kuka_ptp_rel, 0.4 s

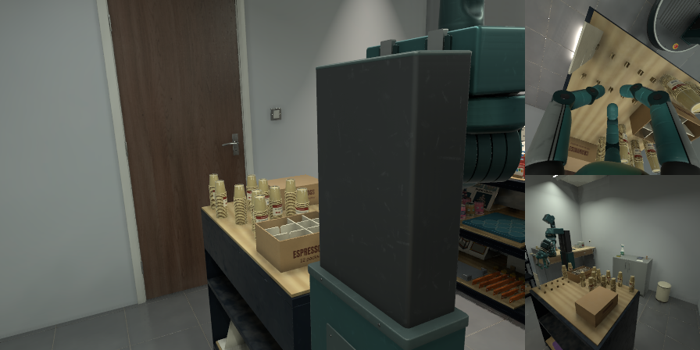R joints -62 64 69 -36 -106 -136, 403 483 227, 1 3 -100, -100 1 -1, 27, tips 0 -22 152, 19 11 152, -19 11 152. Torso joints 609. Base. Camera -479 -413 534, 38 90 -22, 91 -40 -5

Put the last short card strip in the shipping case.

PTP_REL {A1 6.41, A2 -8.94, A3 20.24, A4 11.21, A5 -0.62, A6 3.58}
GRIP(27.4)
